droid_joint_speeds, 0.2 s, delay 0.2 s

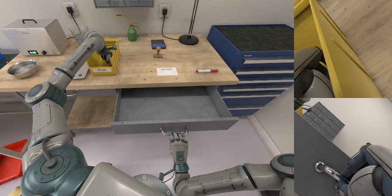R joints 78 27 35 126 -103 125 -100, 385 19 45, 80 41 -44, 39 21 90, 0, tips 16 46 120, 20 58 122, 6 52 122, -12 54 120, -27 61 108. L joints 75 66 118 65 -89 -85 52, 627 529 156, -7 -9 -99, -87 -48 11, 0, tips 18 -33 104, 18 -62 104, 7 -33 70, -8 -29 64, -17 -31 56. Torso joints 722. Camera 120 32 626, 57 27 -77, 42 -91 0

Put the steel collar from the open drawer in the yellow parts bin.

[0.00, 0.00, 0.00, 0.00, 0.00, 0.00, 0.00, 1.00, 0.000, 0.000, 0.000, 0.000, 0.000, 0.000, 0.000, 0.000, 0.000, 0.000, 0.000, 0.000, 0.000, 0.000, 0.000, 0.00, 0.00, 0.00, 0.00, 0.00, 0.00, 0.00, 0.93, 0.000, 0.023, 0.002, -0.001, -0.025, 0.003, 0.000, 0.000, 0.000, 0.001, 0.000, -0.009, -0.002, -0.002, -0.010, 0.000]
